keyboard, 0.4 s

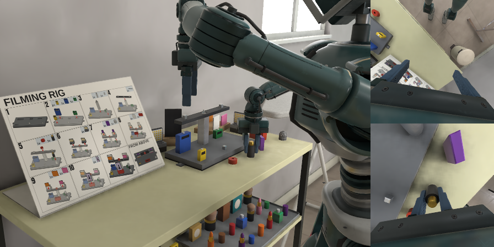R 256 507 1353, 0 100 0, 100 0 1, 28. L 15 211 946, 0 100 0, -14 0 -99, 110. Base. Camera 534, 0 29 96, 100 -1 0

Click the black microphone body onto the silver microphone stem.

R> r43 w12 q7 x9
